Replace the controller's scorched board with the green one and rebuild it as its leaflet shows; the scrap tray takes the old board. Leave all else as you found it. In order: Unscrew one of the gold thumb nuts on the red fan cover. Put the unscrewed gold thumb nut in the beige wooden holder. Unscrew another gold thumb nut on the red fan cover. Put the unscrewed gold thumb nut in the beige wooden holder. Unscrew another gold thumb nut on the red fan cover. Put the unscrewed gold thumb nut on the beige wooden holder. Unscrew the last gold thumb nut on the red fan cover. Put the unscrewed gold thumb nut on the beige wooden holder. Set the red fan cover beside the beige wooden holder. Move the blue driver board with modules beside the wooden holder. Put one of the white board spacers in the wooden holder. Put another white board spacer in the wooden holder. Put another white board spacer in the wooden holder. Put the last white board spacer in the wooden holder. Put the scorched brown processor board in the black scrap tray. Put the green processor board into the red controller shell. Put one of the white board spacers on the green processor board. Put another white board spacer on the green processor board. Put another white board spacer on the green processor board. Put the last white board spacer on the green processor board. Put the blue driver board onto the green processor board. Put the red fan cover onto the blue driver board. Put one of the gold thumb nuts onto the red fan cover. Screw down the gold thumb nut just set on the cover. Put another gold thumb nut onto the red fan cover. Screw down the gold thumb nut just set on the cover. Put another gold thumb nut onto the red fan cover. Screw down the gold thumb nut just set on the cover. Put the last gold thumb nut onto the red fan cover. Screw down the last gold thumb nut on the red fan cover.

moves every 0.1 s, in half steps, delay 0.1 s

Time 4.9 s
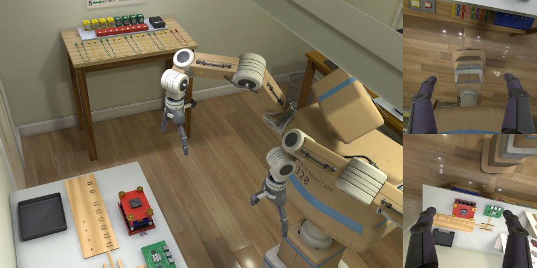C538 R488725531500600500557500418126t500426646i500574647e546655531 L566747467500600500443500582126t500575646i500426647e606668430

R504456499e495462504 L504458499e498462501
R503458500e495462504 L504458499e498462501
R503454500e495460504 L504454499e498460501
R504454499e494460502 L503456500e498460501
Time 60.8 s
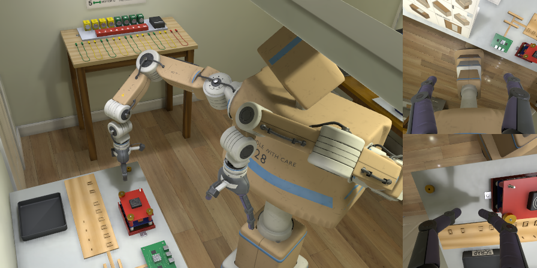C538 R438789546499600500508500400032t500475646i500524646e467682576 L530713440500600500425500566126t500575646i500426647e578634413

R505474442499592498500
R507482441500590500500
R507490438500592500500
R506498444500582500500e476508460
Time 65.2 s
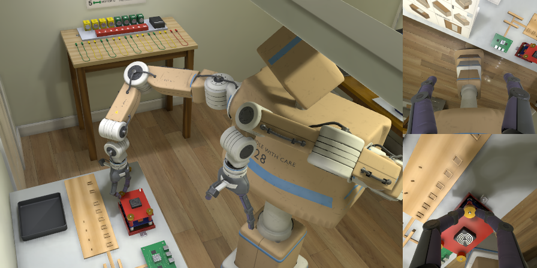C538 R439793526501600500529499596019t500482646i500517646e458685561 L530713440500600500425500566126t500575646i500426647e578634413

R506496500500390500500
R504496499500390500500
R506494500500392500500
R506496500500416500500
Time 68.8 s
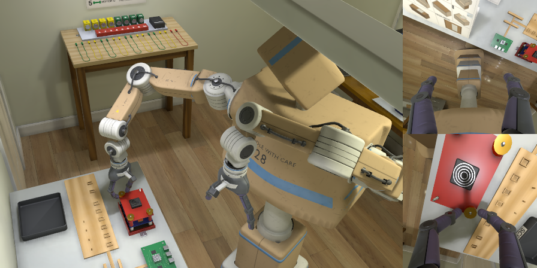C538 R439793526500600500416500445030t500476646i500523647e460688563 L530713440500600500425500566126t500575646i500426647e578634413

R503496500501596502500
R504498502500560500500
R503496500498522501500
R503496500
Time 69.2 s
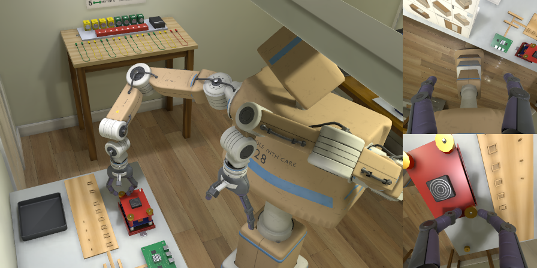C538 R439793526500600500400500498030t500476646i500523647e460688563 L530713440500600500425500566126t500575646i500426647e578634413

R503496500500500500500
hold
hold
Rt500504500i500494499
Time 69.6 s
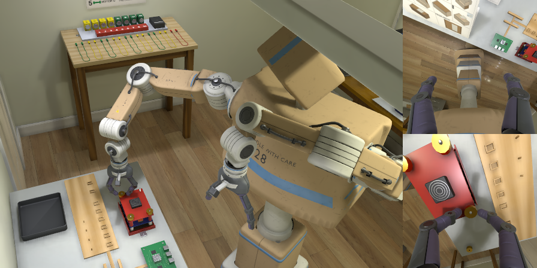C538 R439793526500600500400500498030t500476646i500523647e460688563 L530713440500600500425500566126t500575646i500426647e578634413

hold
Ri500494500
Rt500504501i500499500
Rt500504501
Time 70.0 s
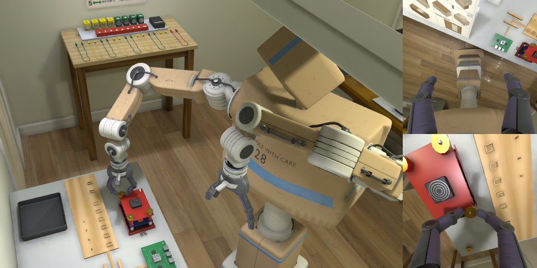C538 R439793526500600500400500498022t500481646i500520647e460688563 L530713440500600500425500566126t500575646i500426647e578634413

Rt500504500i500500499
Rt500502499i500494498
Rt500505497i500487496
Rt500509496i500481494
Rt500510496i500481493
R506496500500492500500i500483494
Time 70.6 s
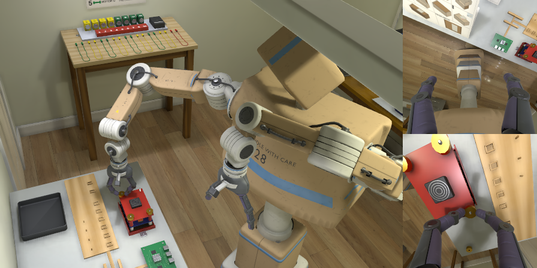C538 R439793526500600500400500498019t500483646i500518647e460688563 L530713440500600500425500566126t500575646i500426647e578634413

R506496500500456500500t500510496
R506496500500418500500
R504496499500400500500
R503496500500396500500
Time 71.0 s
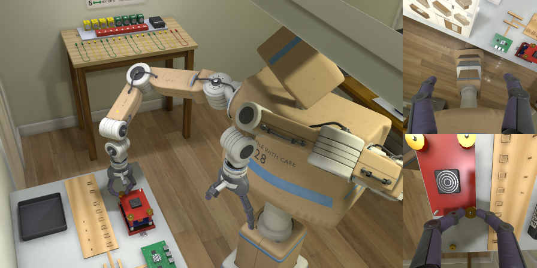C538 R439793526500600500413500450019t500483646i500519647e460688563 L530713440500600500425500566126t500575646i500426647e578634413

R503496500500396500500
R504496499500396500500e495496491
R504498499500396500500
R504498499500398500500
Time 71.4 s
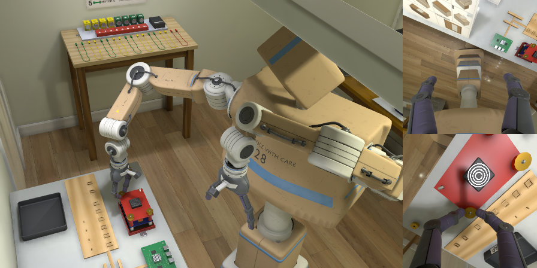C538 R439793526500600500475500403019t500483646i500518647e460687563 L530713440500600500425500566126t500575646i500426647e578634413

R504496499500400500500
R504496499500398500500
R504498499500398500500
R504498499500396500500
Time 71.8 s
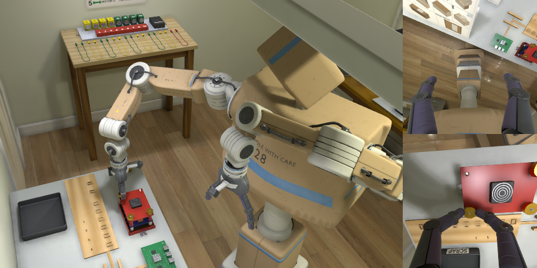C538 R439793526500600500550499413019t500482646i500517646e459687563 L530713440500600500425500566126t500575646i500426647e578634413

R504496499500398500500e495494491
R504498499500398500500
R504498499500396500500
R504498499500398500500
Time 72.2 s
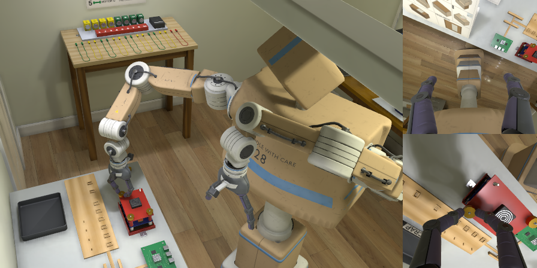C538 R439793526500600500596499473019t500482646i500517646e459686562 L530713440500600500425500566126t500575646i500426647e578634413

R504498499500400500500
R504498499500400500500
R504498499500396500500
R504498499500396500500
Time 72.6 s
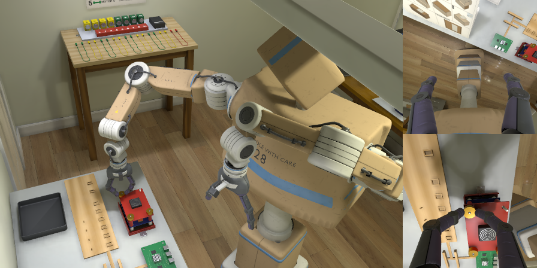C538 R439793526500600500588499548019t500482646i500517646e459686561 L530713440500600500425500566126t500575646i500426647e578634413

R506498498500398500500e494496487
R506498498500400500500
R504498499500396500500
R504498499500398500500
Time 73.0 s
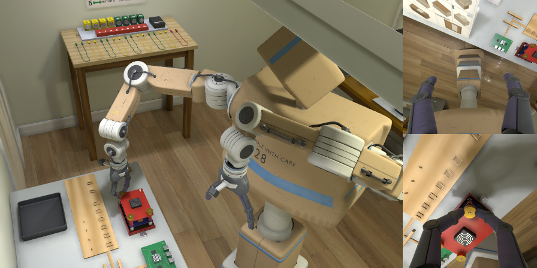C538 R439793526500600501529499596019t500482646i500517646e458685560 L530713440500600500425500566126t500575646i500426647e578634413

R506498498499396498500
R506498498499398498500
R504498499500396500500
R504498499500402500500e496494493
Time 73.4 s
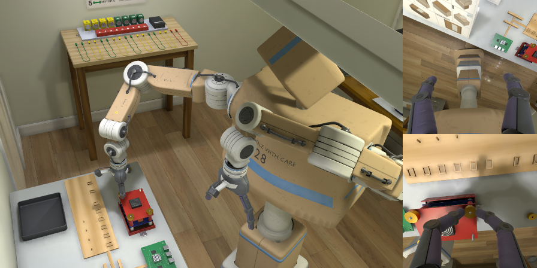C538 R439793526500600501454499589019t500483645i500518646e458684560 L530713440500600500425500566126t500575646i500426647e578634413

R504498499500440500500
R504498499500480500500
hold
hold
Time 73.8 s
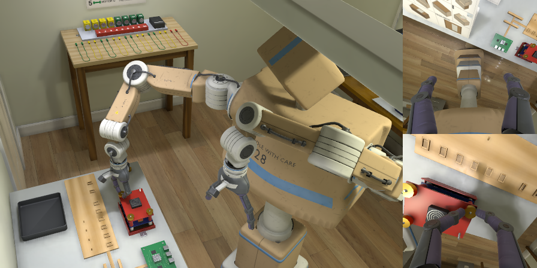C538 R439793526500600501431499572019t500483645i500518647e458684559 L530713440500600500425500566126t500575646i500426647e578634413

R503496500500500500500
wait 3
R503498500500506500500t500509497i500486495
R504500499500516500500t500504499i500494498
R504498499498552501500t500499500i500501500
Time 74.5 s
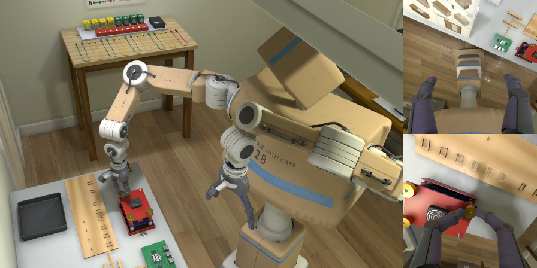C538 R439793526500600501433499575019t500483645i500518647e458684559 L530713440500600500425500566126t500575646i500426647e578634413

R503498500498590501500t500497500i500502500
R503498500500608500500t500495500i500504500
R504498502500610500500t500496500
R503496500500612500500
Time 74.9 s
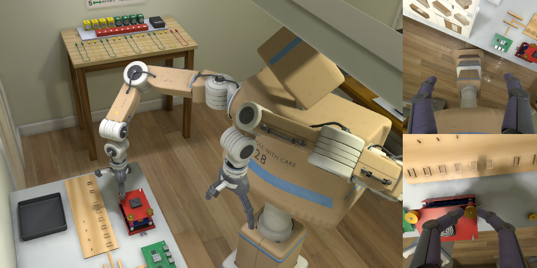C538 R439793526500600500494500600027t500479646i500522647e458685560 L530713440500600500425500566126t500575646i500426647e578634413

R503496500500608500500
R504498502500608500500t500499500
R504498502500610500500t500499500e498502494
R503496500500610500500
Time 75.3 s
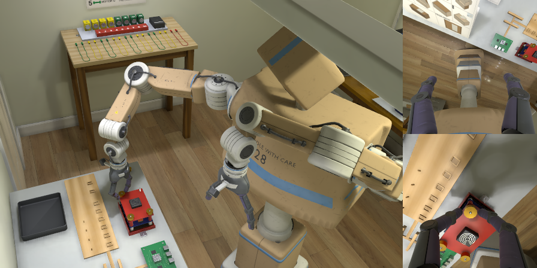C538 R439793526501600500570499572030t500477646i500524647e458686561 L530713440500600500425500566126t500575646i500426647e578634413

R503496497500610500500
R503496500500612500500
R503496500500610500500
R504496502500608500500
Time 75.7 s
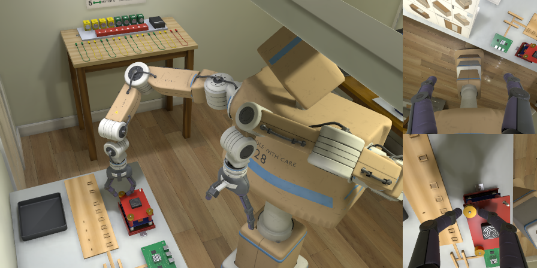C538 R439793526501600500600499497030t500477646i500524647e459686562 L530713440500600500425500566126t500575646i500426647e578634413

R504496502500610500500t500499501
R503496500500608500500
R503496500500610500500
R503496500500612500500e497500497
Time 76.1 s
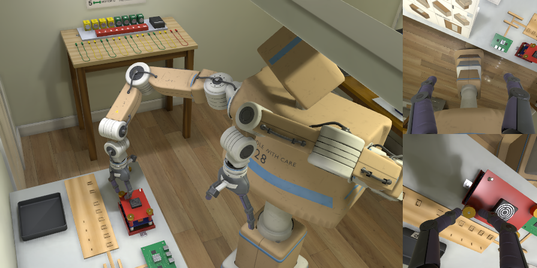C538 R439793526500600499565499424031t500476646i500524647e460687563 L530713440500600500425500566126t500575646i500426647e578634413

R503496500500608500500
R503496500500610500500
R503498500500612500500
R503498500500610500500
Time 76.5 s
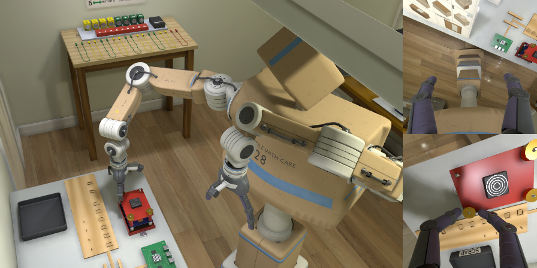C538 R439793526500600499488499401031t500476647i500524647e460688563 L530713440500600500425500566126t500575646i500426647e578634413

R504496499500610500500
R504496499500612500500
R503496500500610500500
R503496500500610500500e499500496
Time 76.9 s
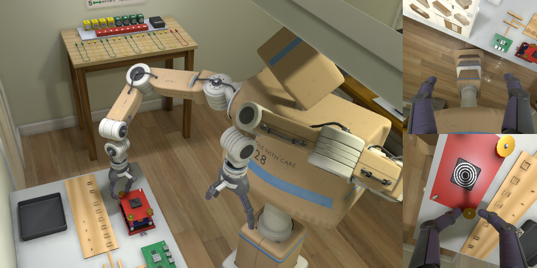C538 R439793526500600500418500442031t500476647i500524647e460689563 L530713440500600500425500566126t500575646i500426647e578634413

R503496500500602500500
R503496500498566501500
hold
hold
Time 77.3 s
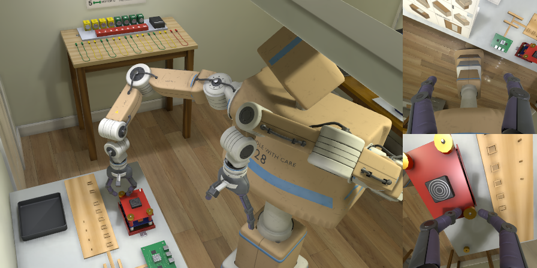C538 R439793526500600500400500498031t500476647i500524647e460689563 L530713440500600500425500566126t500575646i500426647e578634413

hold
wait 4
R504498502t500506500i500494500
hold
Rt500506500
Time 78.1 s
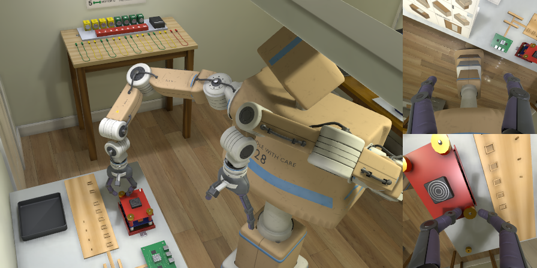C538 R439793526499600500400499497026t500479647i500522647e460689563 L530713440500600500425500566126t500575646i500426647e578634413

Rt500506500i500499500
Rt500504498i500494498
Rt500508497i500488496
R503496500t500511495i500481493
hold
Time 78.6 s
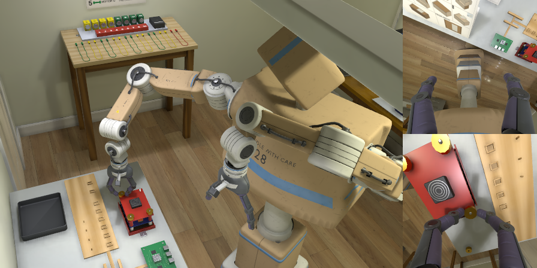C538 R439793526499600500400499497021t500482646i500519647e460689563 L530713440500600500425500566126t500575646i500426647e578634413

R503496500500478500500t500512495
R503496500500436500500
R504494499500408500500
R503494500500398500500
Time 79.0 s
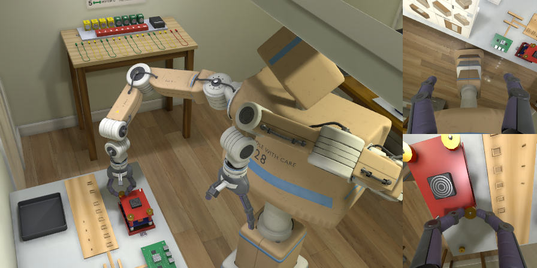C538 R439793526500600500406499467019t500483646i500519647e460689563 L530713440500600500425500566126t500575646i500426647e578634413

R503496500500396500500
R504496499500394500500
R504494499500396500500e495494491
R503496497500398500500
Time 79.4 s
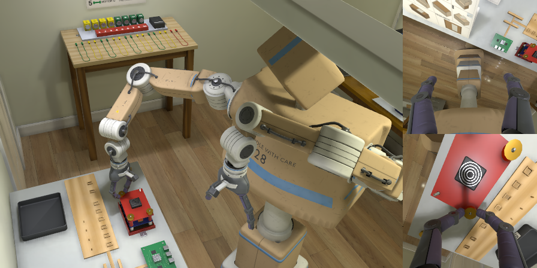C538 R439793526500600499457499410019t500483646i500519647e460688563 L530713440500600500425500566126t500575646i500426647e578634413

R503496497500398500500
R504494499500398500500
R504496499500396500500
R504496499498400501500
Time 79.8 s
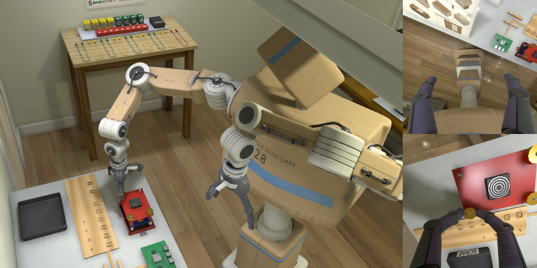C538 R439793526501600500532499405019t500482646i500518647e459687562 L530713440500600500425500566126t500575646i500426647e578634413

R504494499498398501500
R504496499500396500500
R504496499500396500500
R504496499500398500500e495492491
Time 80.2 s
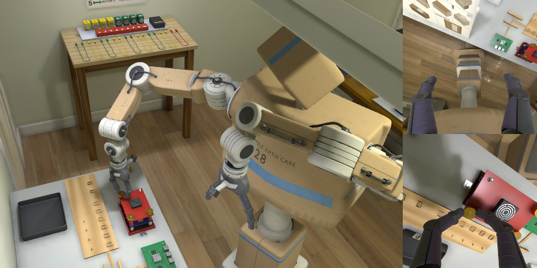C538 R439793526501600500590499455019t500482646i500518646e459687562 L530713440500600500425500566126t500575646i500426647e578634413

R504496499500400500500
R506494498500398500500
R506496498500398500500
R504496499500398500500
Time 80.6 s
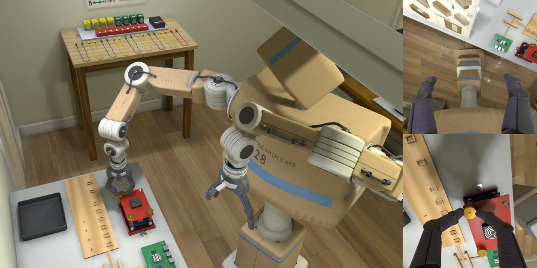C538 R439793526501600500595499530019t500482646i500518646e459686561 L530713440500600500425500566126t500575646i500426647e578634413

R504496499500396500500
R506496498500398500500
R506496498500398500500
R504496499500398500500e496494493
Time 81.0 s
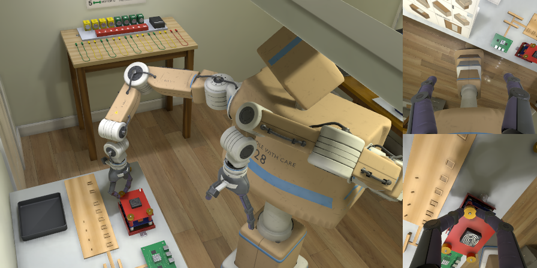C538 R439793526500600501546499589019t500482646i500518647e458686560 L530713440500600500425500566126t500575646i500426647e578634413

R506496500499398498500
R506496500499396498500
R506496500500396500500
R506496500500398500500
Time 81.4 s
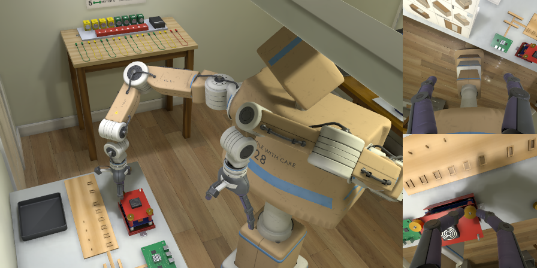C538 R439793526500600501470499596019t500482646i500518647e458685560 L530713440500600500425500566126t500575646i500426647e578634413

R506496500500422500500
R506496500500464500500
hold
R504496502500500500500
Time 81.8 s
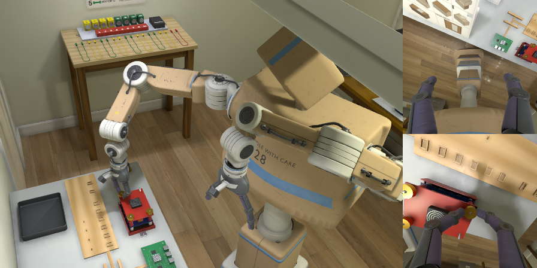C538 R439793526500600501432499573019t500483646i500519647e458684560 L530713440500600500425500566126t500575646i500426647e578634413

hold
hold
R504496502500504500500t500506498i500491497
R504496502500514500500t500499500i500499500
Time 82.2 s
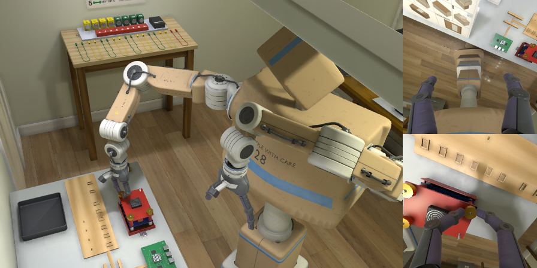C538 R439793526500600501432499574020t500483646i500519647e458684560 L530713440500600500425500566126t500575646i500426647e578634413

R504496502500552500500t500498500i500502500
R503496500500590500500t500496500i500504500e498500494
R502496499500608500500t500496500i500505500
R502496499500608500500
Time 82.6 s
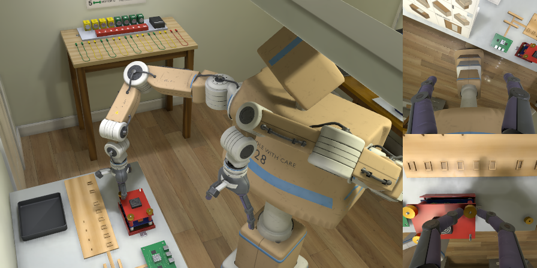C538 R439793526501600501484499599027t500479646i500522647e458685560 L530713440500600500425500566126t500575646i500426647e578634413

R503496500501608502500t500498500i500501500
R503496500501610502500
R503496500500612500500t500499500
R503496500498608501500
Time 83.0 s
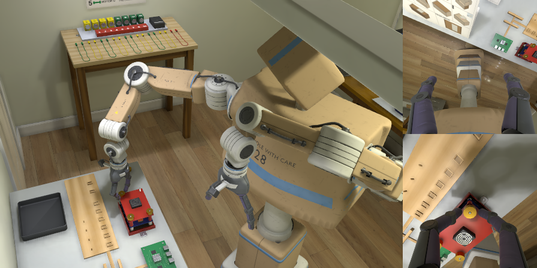C538 R439793526501600500562499578030t500477646i500524647e458686561 L530713440500600500425500566126t500575646i500426647e578634413

R504496499501608502500e499500496
R504496499500612500500
R503498500500610500500
R504498502500610500500
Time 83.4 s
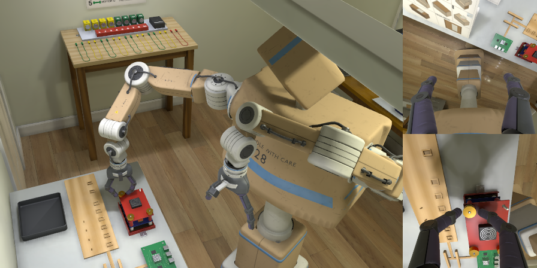C538 R439793526501600500600499507031t500476646i500524647e459686561 L530713440500600500425500566126t500575646i500426647e578634413

R503496500500608500500
R503496500500608500500
R503496500500612500500
R503496500500612500500
